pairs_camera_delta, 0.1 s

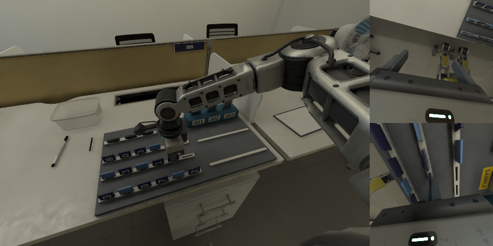R -40 111 500, 0 74 67, -30 -64 71, 3. L -379 86 139, 0 74 67, 95 -21 23, 110. Base. Head -18 42. Camera 460, 0 -74 -67

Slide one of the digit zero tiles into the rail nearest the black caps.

R: position x=+0 y=-7 z=-7 grip=-3 | L: position x=+0 y=+0 z=+0 | base forward=+0 left=+0 turn_left=+0.0
